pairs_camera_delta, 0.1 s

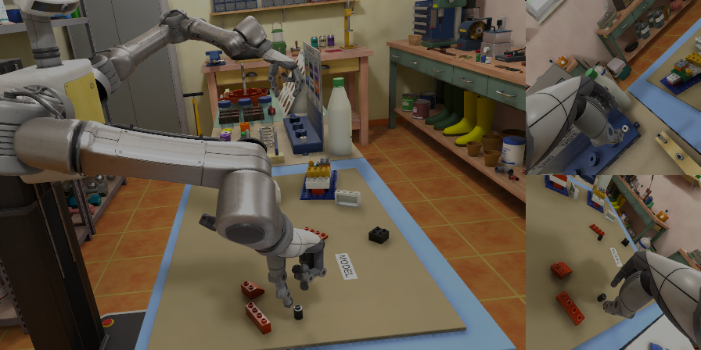R 55 194 722, 10 92 37, 64 -35 69, 18, tips 15 26 134, 16 75 135, 7 47 80, -11 43 71. L 77 -277 1445, 9 92 37, -98 2 19, 44, tips 14 -21 134, 26 -81 135, 7 -81 135, -11 -44 71. Base. Camera 520, -9 -92 -37

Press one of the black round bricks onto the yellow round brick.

R: position x=+0 y=+0 z=+0 thumb thumb_x=+0 thumb_y=-1 thumb_z=+0 index index_x=+0 index_y=+0 index_z=+0 middle middle_x=+0 middle_y=+0 middle_z=+0 ring ring_x=+0 ring_y=+0 ring_z=+0 | L: position x=+0 y=+0 z=+0 rotation rx=-0.1 ry=+0.0 rz=+0.0 grip=-1 thumb thumb_x=+0 thumb_y=+1 thumb_z=+0 index index_x=+0 index_y=-1 index_z=+0 ring ring_x=+0 ring_y=+0 ring_z=-1 | base forward=+0 left=+0 turn_left=+0.0
